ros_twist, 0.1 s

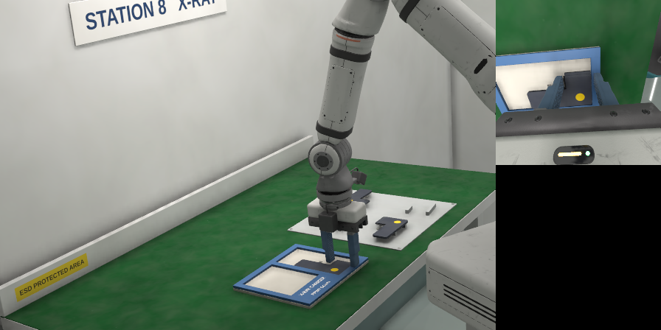R 447 183 21, 1 -5 -100, -89 -46 2, 46. Base. Camera -812 944 679, 87 -40 -29, -44 -89 -10

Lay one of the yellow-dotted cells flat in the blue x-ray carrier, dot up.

twist: {linear: {x: 0.004, y: 0.002, z: 0.050}, angular: {x: 0.00, y: 0.00, z: 0.00}}
gripper: {position: 0.055}
cmd_vel: {linear: {x: 0.000, y: 0.000}, angular: {z: 0.00}}
